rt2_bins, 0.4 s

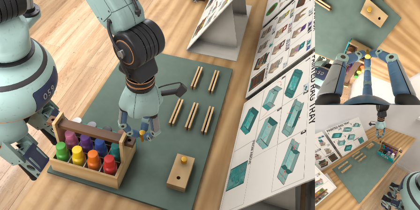R 439 -208 179, 1 0 -100, -4 -100 0, 12, tips 0 -14 146, 12 7 146, -12 7 146. Base. Camera 601 -722 821, -17 68 -72, 97 26 2

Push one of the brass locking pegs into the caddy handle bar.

0 107 130 128 128 128 127 255 128 128 128 128 128 128 128 128 128 128 128 128
